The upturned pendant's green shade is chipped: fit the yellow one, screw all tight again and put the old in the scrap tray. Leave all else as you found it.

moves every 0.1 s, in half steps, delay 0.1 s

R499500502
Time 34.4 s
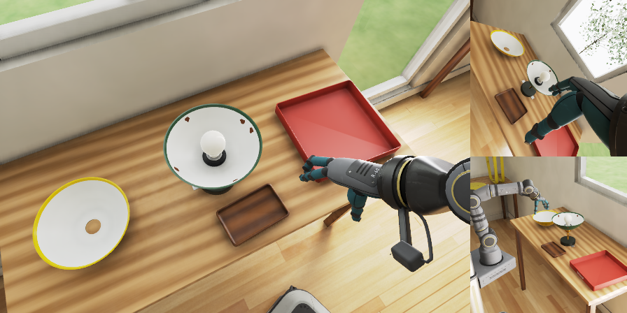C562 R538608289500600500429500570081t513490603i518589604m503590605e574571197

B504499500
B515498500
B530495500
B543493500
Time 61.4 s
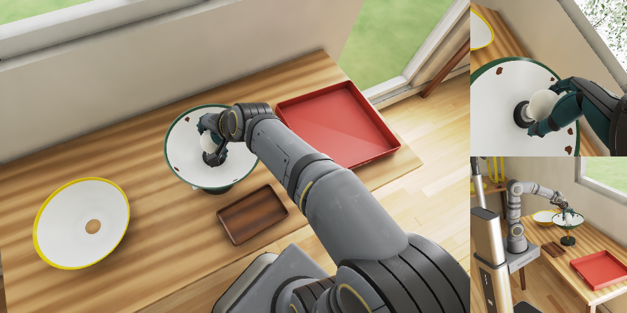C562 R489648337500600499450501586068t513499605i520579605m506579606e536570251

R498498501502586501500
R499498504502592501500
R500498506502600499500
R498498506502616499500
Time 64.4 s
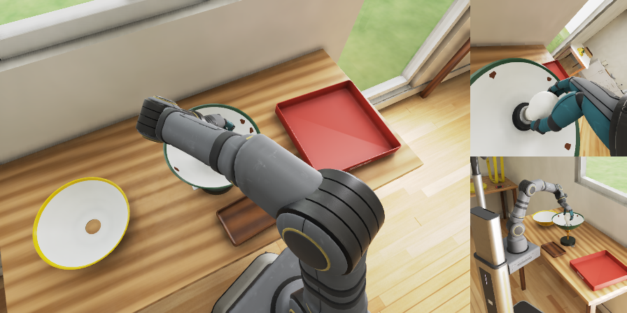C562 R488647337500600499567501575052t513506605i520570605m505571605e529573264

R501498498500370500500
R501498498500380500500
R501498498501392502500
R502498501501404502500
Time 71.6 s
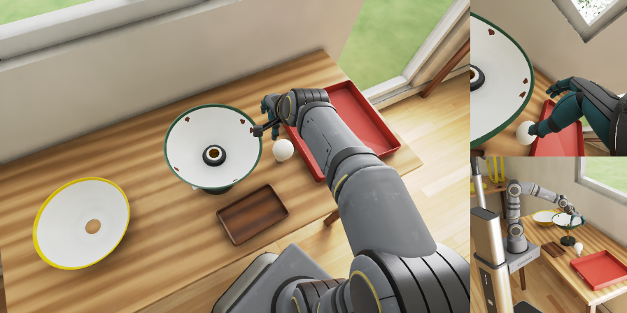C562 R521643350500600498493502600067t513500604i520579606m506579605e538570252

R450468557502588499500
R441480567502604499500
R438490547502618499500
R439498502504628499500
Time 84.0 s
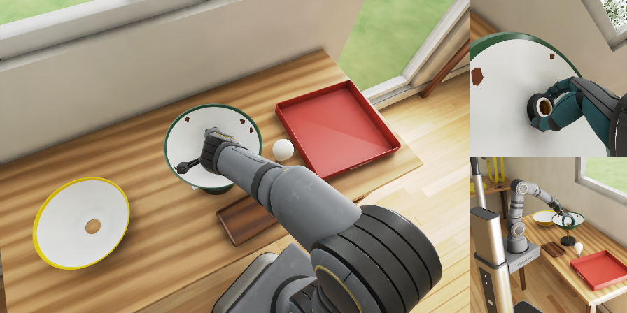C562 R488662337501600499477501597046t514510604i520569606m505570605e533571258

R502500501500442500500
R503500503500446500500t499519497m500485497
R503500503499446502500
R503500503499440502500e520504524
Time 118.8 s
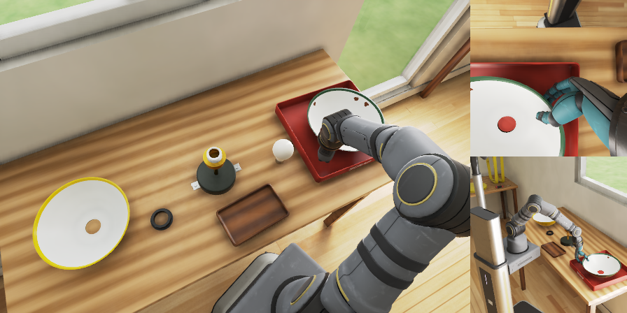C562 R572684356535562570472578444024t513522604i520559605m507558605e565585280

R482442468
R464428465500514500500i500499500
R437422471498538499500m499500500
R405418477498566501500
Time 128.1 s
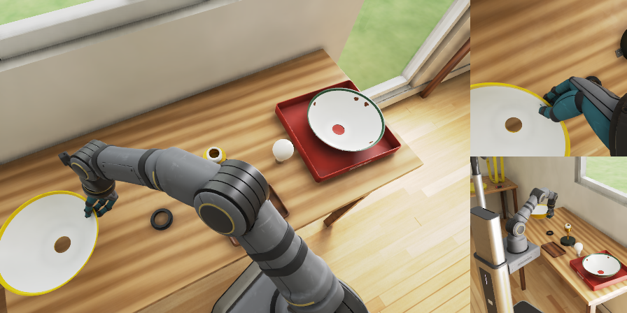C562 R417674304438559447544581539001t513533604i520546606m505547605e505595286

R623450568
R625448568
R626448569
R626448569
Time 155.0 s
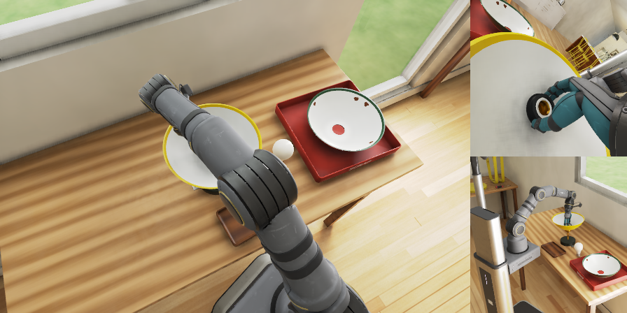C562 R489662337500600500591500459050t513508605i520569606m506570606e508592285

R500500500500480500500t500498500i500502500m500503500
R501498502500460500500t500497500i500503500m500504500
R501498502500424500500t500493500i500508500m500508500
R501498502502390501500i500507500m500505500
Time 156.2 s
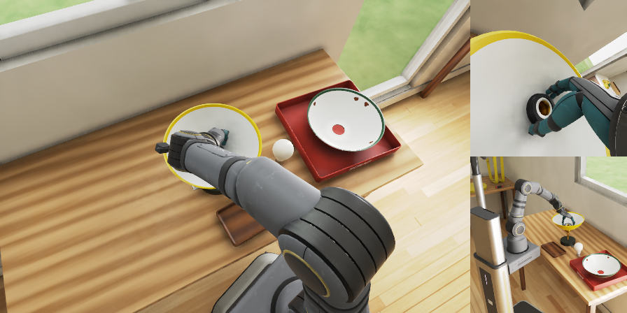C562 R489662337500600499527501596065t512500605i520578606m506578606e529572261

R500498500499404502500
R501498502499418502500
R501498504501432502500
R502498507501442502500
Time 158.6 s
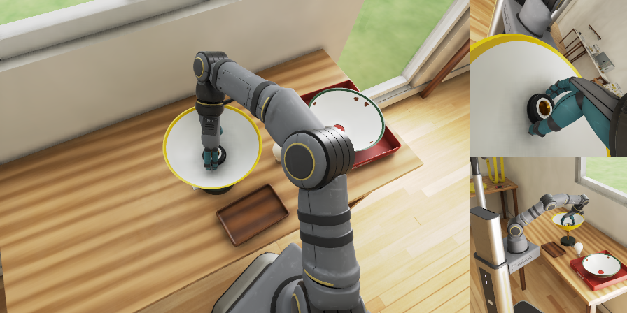C562 R489662337500600500488500401065t512500605i520578606m506578606e532598301

R500500500500502500500t500499500m500499500
R500500500500504500500t500505500i500494500m500494500
R500500500500518500500t500510500i500489500m500488500
R500500500500538500500i500489500m500488500
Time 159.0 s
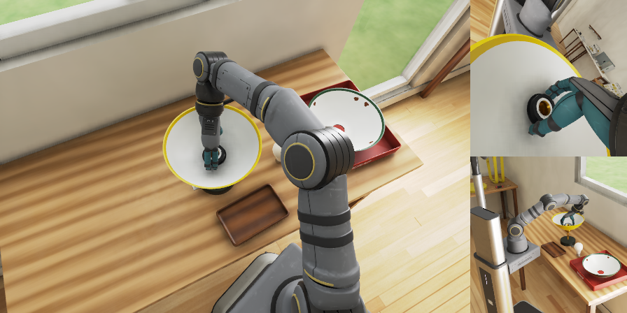C562 R489662337500600500486500401056t512504605i520573606m506573606e532598301

R500500500500576500500t500510500i500489500m500493500
R499500502500610500500t500498500i500501500m500499500
R499500502500634500500t501506500i499498500m499496499
R499500502500644500500t501514499i499495499m499492498
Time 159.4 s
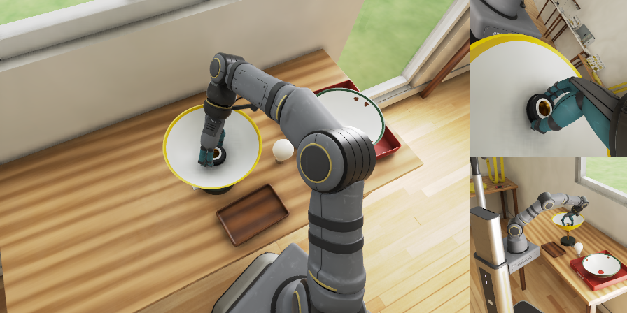C562 R488662337501600500438500422050t512507605i520569606m506569606e539591295

R501500502500646500500t501521497i499490498m499489497
R501500502500646500500i499491499
R501500502500646500500t501521497i499490499m500488498
R502500501500644500500
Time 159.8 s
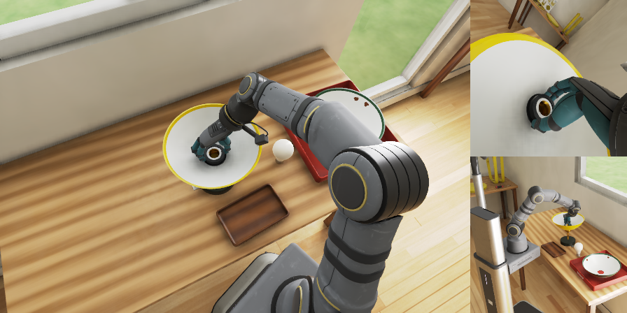C562 R488662337500600499400500506047t513509605i520567605m505568605e542578279

R504500501500636500500
R504502501501626498500
R504502501501608498500
R502500501501586498500
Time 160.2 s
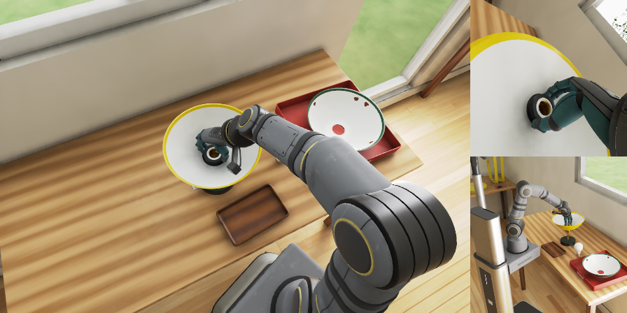C562 R488662337500600499424501565047t513509605i521568605m506569606e537572263

R502502501500566500500
R502500499500556500500
R502500499500552500500
R501500498498552499500
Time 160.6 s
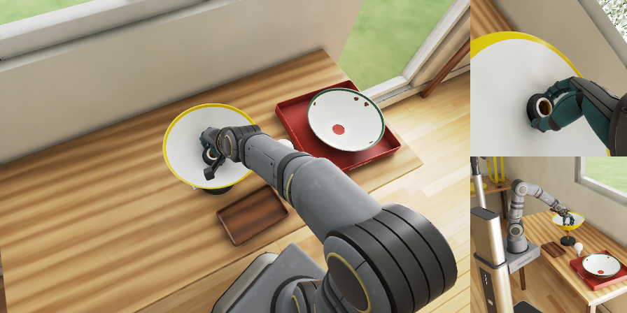C562 R488662337499600500453500588046t513510605i521568606m506569606e535571259

R500502500499558498500
R502502501499566498500
R502500501501572496500
R502500501501580496500e470506513
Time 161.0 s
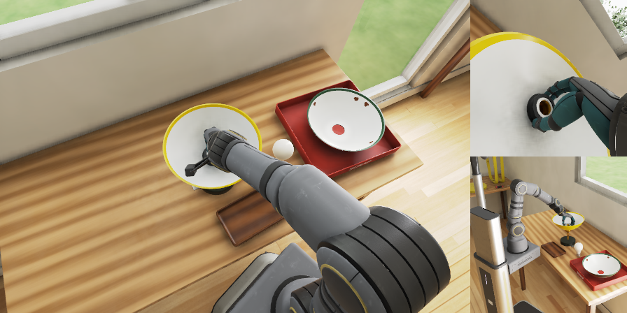C562 R488662337499600499487501599046t513510605i521568606m505569606e532571258

R502502501501600498500
R502500501499622498500
R502500501499638498500
R502500501499644498500
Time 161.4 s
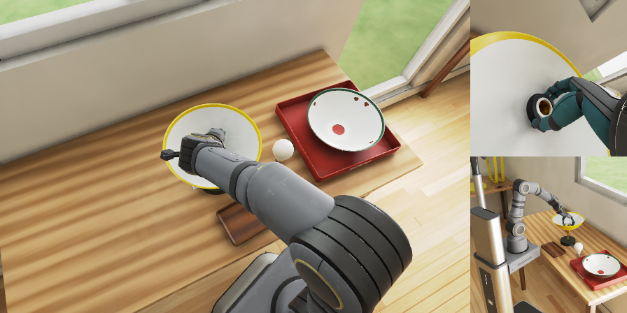C562 R489662337499600500549501587046t513509605i521568606m506569606e524574264

R502500501499644498500
R500500500499644498500
R500500500498644499500
R500500500500640500500
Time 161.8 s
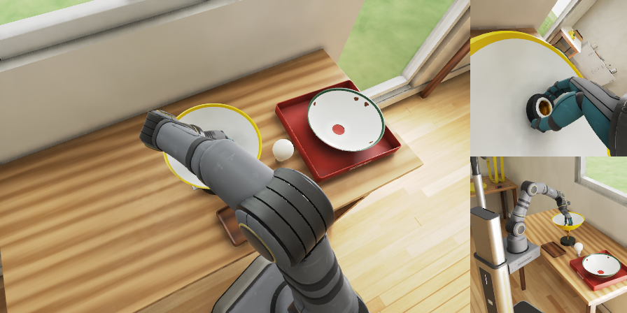C562 R489662337500600500598500521046t513509605i521568606m505568606e511583276

R500500500500620500500
R500500500500594500500
R500500500500556500500
hold
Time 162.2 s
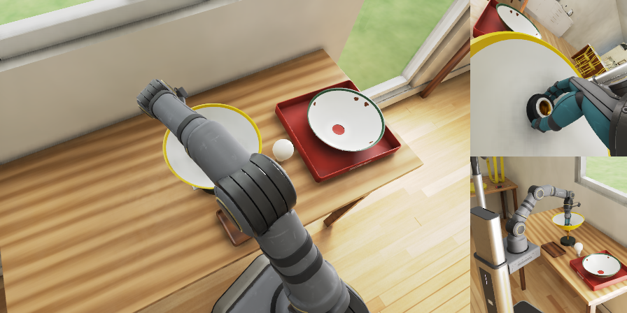C562 R489663337500600500592500461046t513509605i521568606m505568606e507592284

R500500500500508500500
hold
hold
Rt500519497m500488497
Rt500509499i499495500m500494499
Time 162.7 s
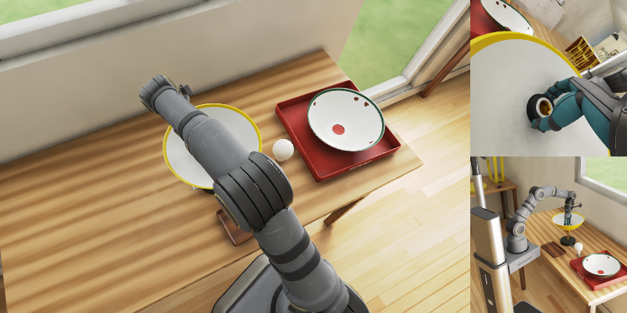C562 R489663337500600500591500458047t513509605i521568606m505568606e507593284

R500500500499498502500t500499500i500501500m500500501
R500500500499496502500m500501500
R500500500499492502500t500499500i500502500m500502500
R500500500500480500500t500498500i500502500m500503500
R500500500500460500500t500497500i500503500m500504500
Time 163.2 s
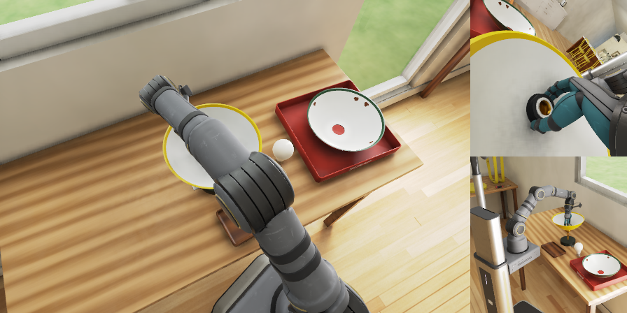C562 R489663337500600500593500462051t513507605i521570606m506570606e507592284

R500500500502426501500t500492500i500509500m500509500
R500498500502394501500t500494500i500507500m500507500e530446450
R500498500500370500500i499505500
R500498500500362500500m500501499
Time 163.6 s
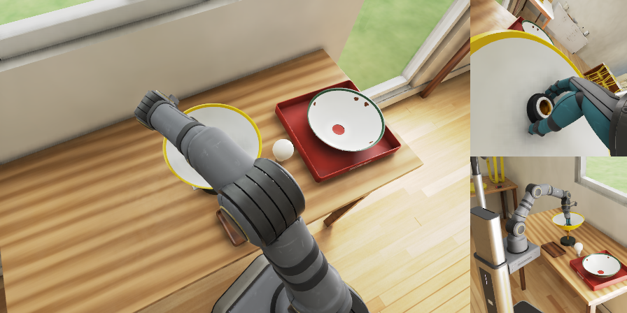C562 R489663337499600500599501514065t513500605i521578606m506578606e511584277

R500498500500358500500
R500498500500358500500
R500498500500358500500t500501500
R500500500500362500500
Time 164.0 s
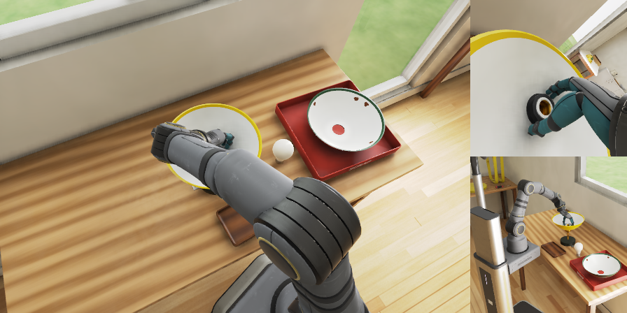C562 R489663337500600499557501582066t513500605i520578606m506578605e522575265

R500500500502372501500
R501500498499384502500
R502500501499398502500
R501498502499418502500
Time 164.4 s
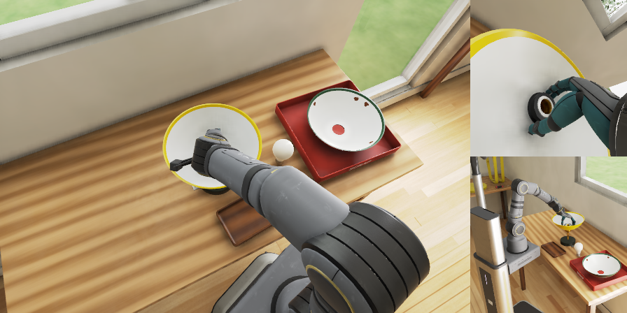C562 R488663336501600498489502599065t513501605i520578606m506578605e531571258

R501496504501434502500
R501498504501444502500
R501498504502446501500
R501500504500444500500
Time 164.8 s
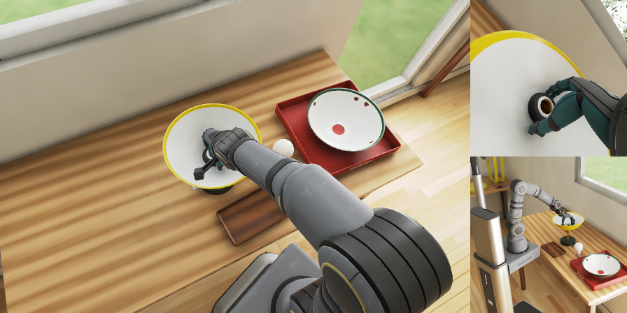C562 R489663336500600499454501589065t513501605i520578606m506578605e534571258

R501500504500436500500e520504526
R499498504500426500500
R497496503501420502500
R495496503501404502500
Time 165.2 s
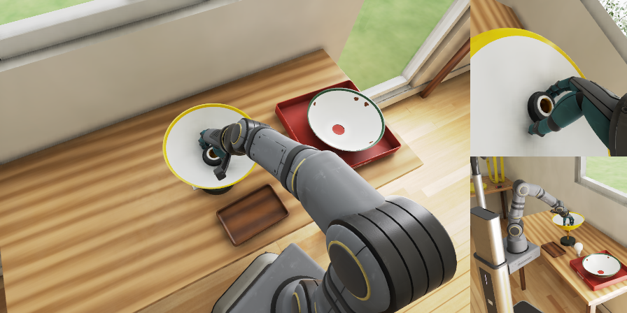C562 R489663337501600499424501565065t513501605i520578606m506578605e537572263

R496498501499386502500
R499500502499370502500
R501500502499362502500e529554607
R504502501500358500500
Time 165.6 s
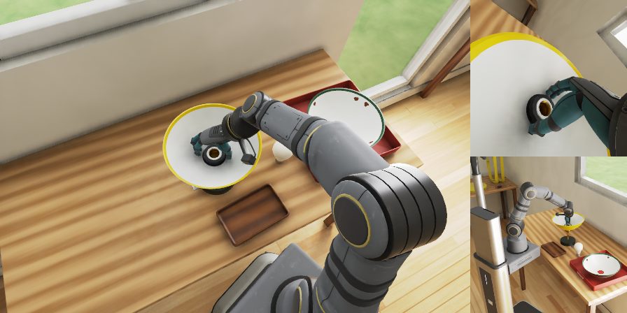C562 R488662337500600500400500501065t513501605i520578606m506578605e541577277

R504502501500358500500
R502502501501358498500
R502502501499358498500
R501502502499372498500
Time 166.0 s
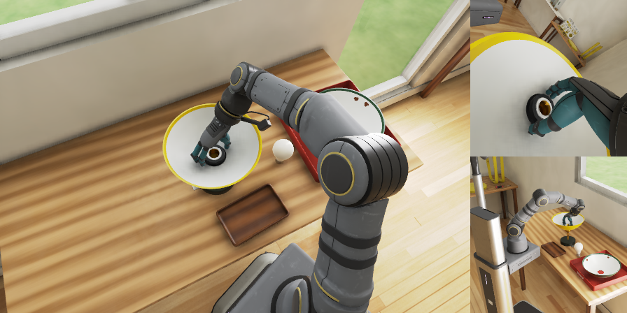C562 R489662337499600501432500427065t513501605i520578606m506578605e540589294

R499502502499392498500
R500502500501426498500
R500500500501458498500
R500500500
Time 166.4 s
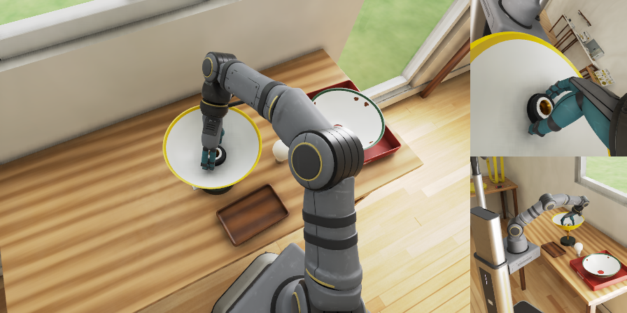C562 R489663337500600500476500403065t513501605i520578606m506578605e534597300

hold
hold
hold
R500500500500502500500t500502499i500498499m500496500
R500500500500506500500t500507499i500493499m500491500
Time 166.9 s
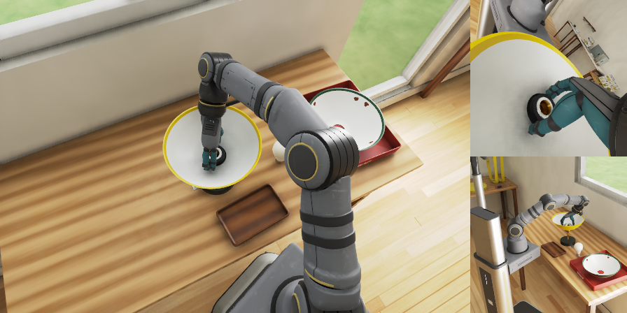C562 R489663337500600500478500402064t513501605i520578606m505578605e533598300

R500498500500518500500t500511500i500489500m500488500
R500498500500538500500t500513500i500487500m500488500
R500498500500572500500t500505500i500497500m500499500
R500500500500604500500t501514499i500496500m500495499
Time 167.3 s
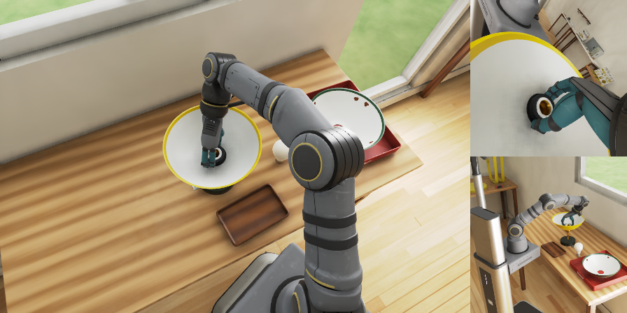C562 R488663337500600500460500408049t513508605i520569605m506569606e536595298

R500500500500628500500t502524496i499491499m499491497
R500500500500638500500t502528495i499488499m499488497
R500500500500640500500t502529494i499486498m499486497
R500498500500640500500i499486498m500485497
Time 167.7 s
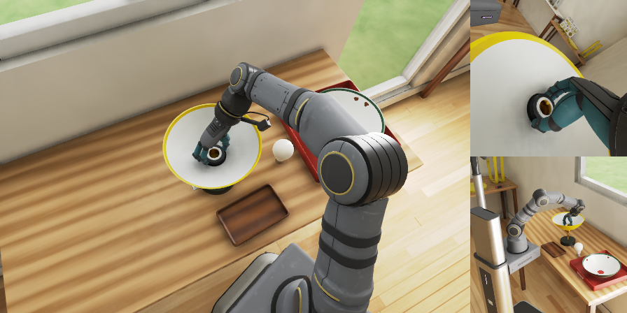C562 R489663337501600500408500461047t513509605i520568605m505569605e542583286

R499500502500640500500
R499500502500638500500t503529493
R501500502500632500500
R502500501501624498500
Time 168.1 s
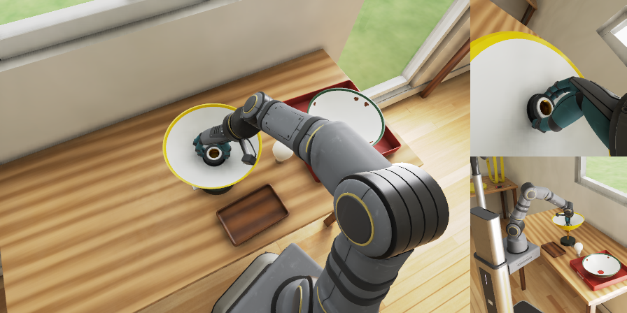C562 R488663337500600499412501548046t512510604i521568605m506569605e539574269

R502500501501606498500
R502500501502584499500
R501500502502564501500
R499500502500554500500
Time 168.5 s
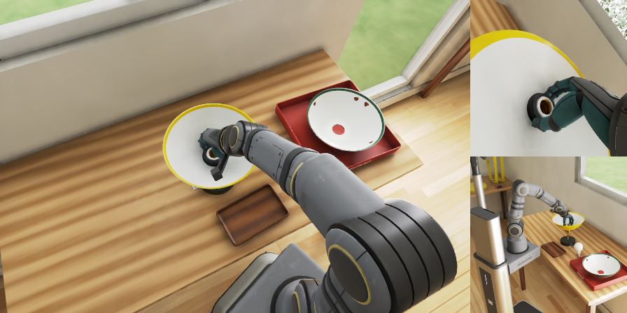C562 R489663337500600500443500582046t513511604i521569605m506570605e535572260

R499500502498552499500
R500500500498556499500
R500500500500564500500e479500494
R501500502500570500500t503527494i497484498m499483496
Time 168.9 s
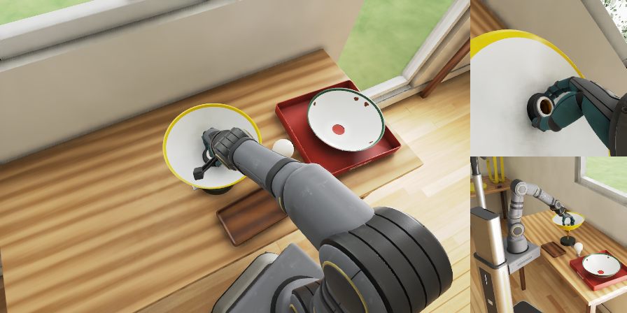C562 R489663337500600499471501596046t513511604i521569605m506570605e533571258

R501498502501574498500
R501500502501590498500
R501500502500610500500
R501498502500628500500
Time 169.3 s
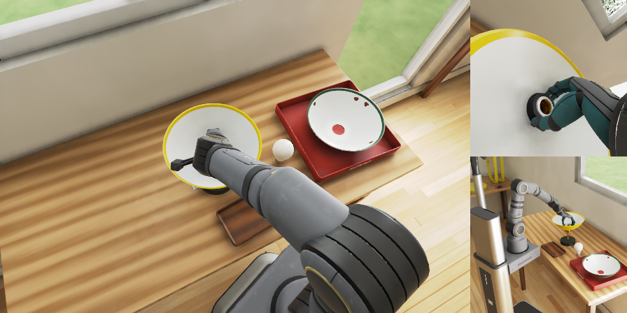C562 R489663337500600500520500598046t515510605i520569605m505569606e527572260

R501498502500638500500
R502498501500640500500
R502498501500640500500t500529493i499486498m500486496
R500498500500640500500
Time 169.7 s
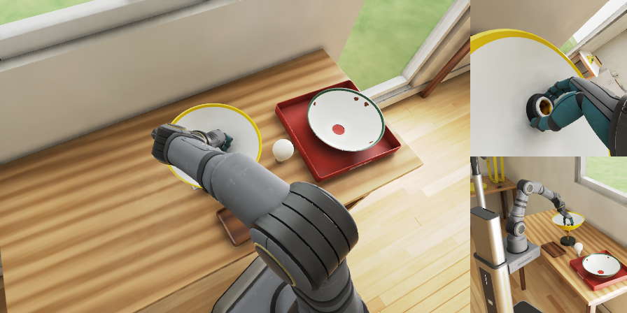C562 R489663337499600500584500554046t515509605i520568605m505568606e515579269

R500498500500640500500
R500498500500628500500
R502498499498608499500
R501498498498574499500
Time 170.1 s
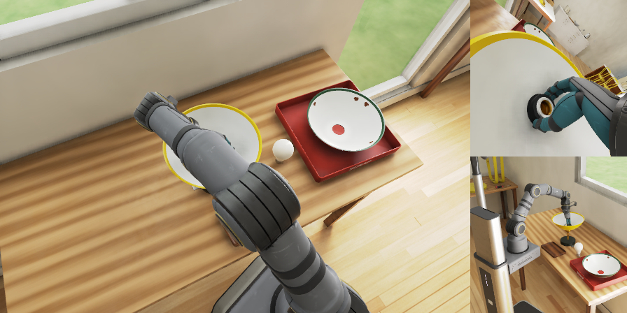C562 R488663338500600501598500482046t508510604i521567606m506570606e506589280

R501498496498542501500t509528494m499484496
hold
Rt515528494
hold
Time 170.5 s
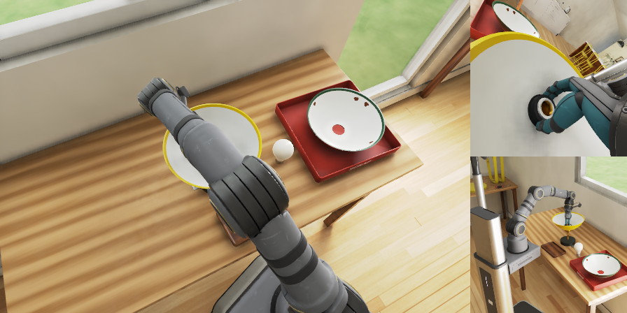C562 R489663338501600500594500466045t505510604i523566606m508570605e505592282

Rt517529494i495488498m497483496
Rt512521497i497491498m498488497
Rt502506500i499497500m499496500
R500496494t497500500i500501500m500501500
Rt498499500i500501500m500502500
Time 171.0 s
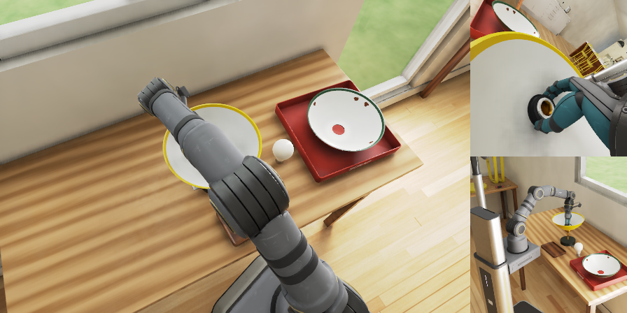C562 R489663337500600500594500465047t507509604i523567606m508570606e505592282

R499492498t498499500i500502500m500503500
R500480500t499499499i500502500m500503500
R500460500500494500500t501494499i499506500m500506500
R502432501500470500500t504490500i499511500m499510500
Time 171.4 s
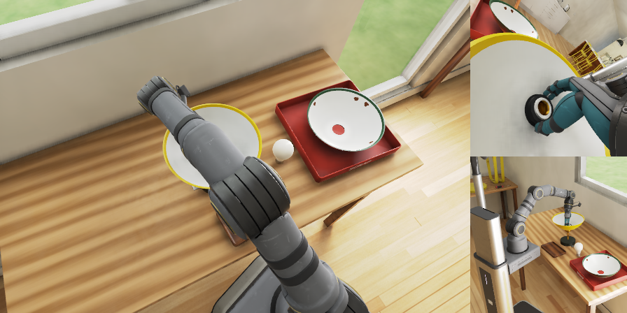C562 R489660337500600500594500465053t506507604i523571606m508574606e505591282

R503410503500440500500t505487501i498513500m498513500
R515404514500408500500t505491501i498509500m498509500
R531416531500388500500t504496500m498503499
R554442554500374500500m499499500
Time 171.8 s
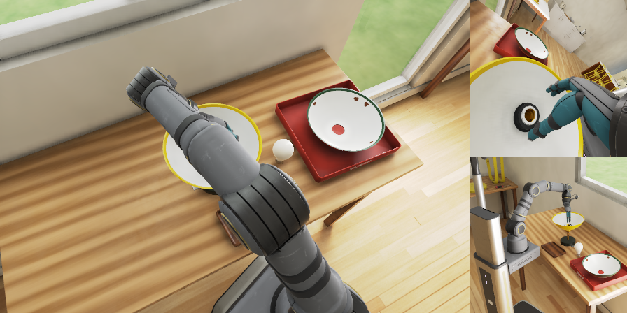C562 R490645339499600500600501508078t511494605i521584606m506586606e512582273

R575466570500368500500i499500500m500498500
R593484570500366500500t501500500m500499500
R604494561502368501500
R606498539502376501500
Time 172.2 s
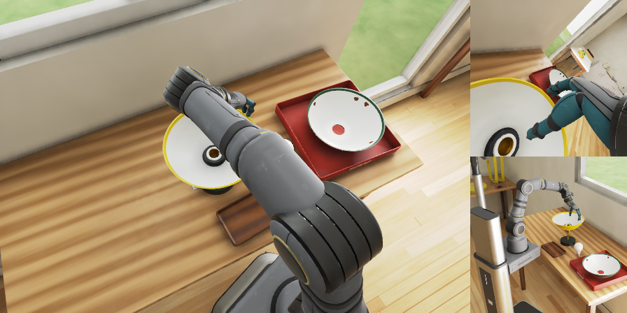C562 R504641350499600499566502575076t513495604i520584606m506584605e527573263

R604500520502384501500
R596500505502396501500
R587502499502408501500
R580504495502418501500
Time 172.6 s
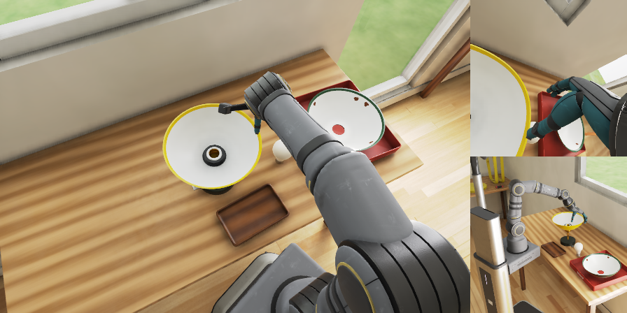C562 R520641352500600498509502600076t513495604i520584606m505584605e538570254

R574508493502422501500
R564520492502420501500
R553530494502418501500
R543542495502414501500
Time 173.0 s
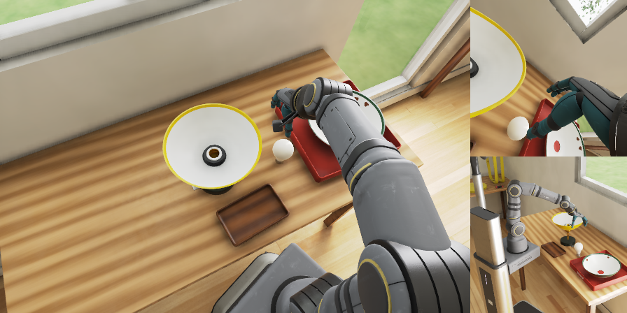C562 R532645350500600498464502593076t513495604i520584606m505584605e540570254

R529560500502408501500
R516580502502404501500
R505582503502424501500
R499568502501454502500
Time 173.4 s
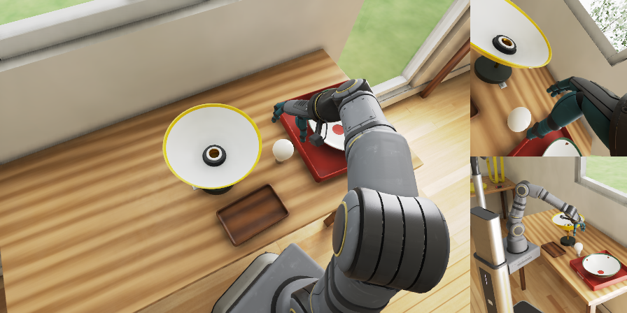C562 R536656350501600499423501563076t513495605i520584606m505584605e536574270

R498542499
hold
hold
hold
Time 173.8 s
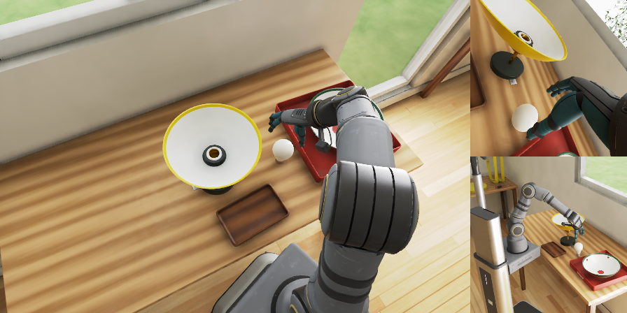C562 R536661350500600499418500557076t513495605i520584606m505584605e535576274

hold
R501512502
R501528502
R503554503
R503570503501498498500
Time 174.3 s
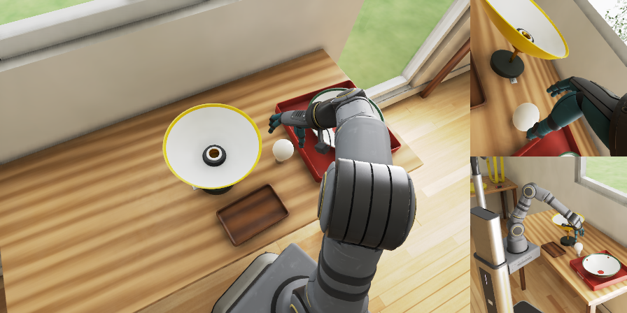C562 R536665350500600499418500557076t513495605i520584606m505584605e535577276

R504574501
R502566501
R500554500
R500542500
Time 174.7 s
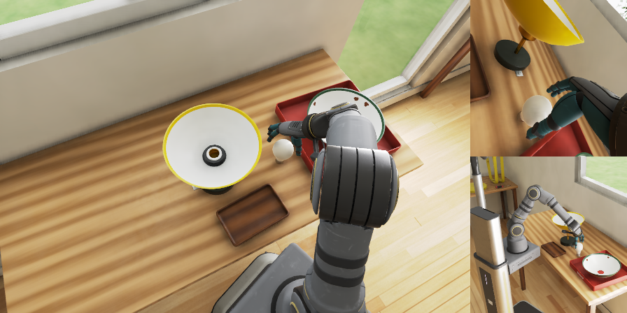C562 R537677350500600500417501556076t513495605i520584606m505584605e535581283

R500526500
R500512500
hold
hold
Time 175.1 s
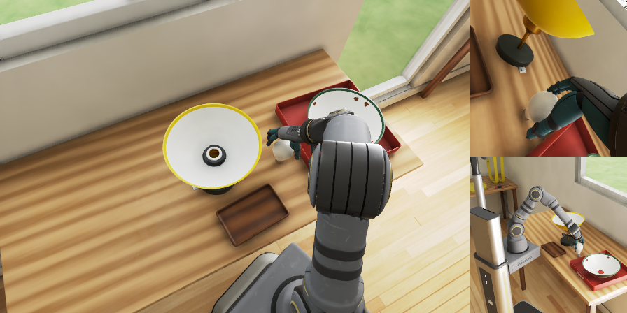C562 R537680350501600500417501556076t513495605i520584606m505584605e535582285

hold
R497500503
R497500505
R497500505
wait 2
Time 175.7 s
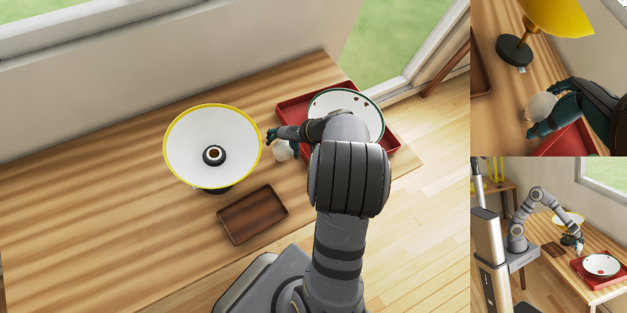C562 R536680351501600500417501556076t513495605i520584606m505584605e535582285

hold
Rt500506500i500496500m500495500
R501500498t500511500i500490500m500489500
R501500496t500511500i500490500m500488500
Rt500510500i500491500m500488500
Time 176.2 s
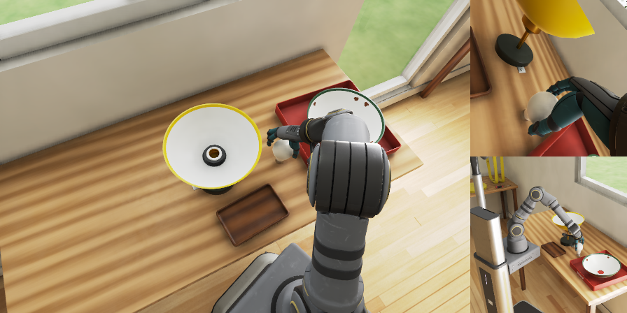C562 R536680350501600500417501556059t513504605i520575606m505575605e535582285

Rt500509500i500490500m500495500
Rt500502500i500501500m500499500
Rt500509500i500500499m500497499
Rt501515499i499497500m500494499
